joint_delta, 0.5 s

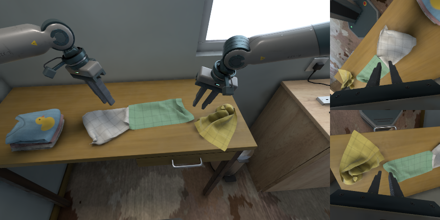R joints 108 45 -118 119 -93 57 -90, 569 -183 939, 18 20 -96, 26 94 24, 27. L joints 94 45 -93 105 -78 76 24, 585 178 974, -4 -27 -96, 56 79 -24, 27. Torso joints 696. Base. Head -5 49. Camera 134 -6 1419, 65 -5 -75, -8 -100 0

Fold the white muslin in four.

R501425490486475544396500 L515354475357516549704500 B500500500 E500500
